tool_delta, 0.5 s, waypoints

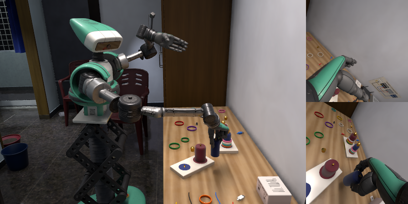R 277 585 1046, 1 100 -1, 65 0 76, 35, tips 15 23 124, 23 72 125, 6 72 125, -10 43 56, -22 42 51. L 118 131 1289, 46 20 -86, -83 -26 -50, 96, tips 15 12 123, 21 -106 124, 4 -106 125, -13 -107 122, -28 -104 102. Base. Camera 742, -1 33 94, 100 4 0

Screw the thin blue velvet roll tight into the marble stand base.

R545472472500501427485t501516496i499492499m500493498r500500500l500500500 L500500500500500500500t500500500 B500500500
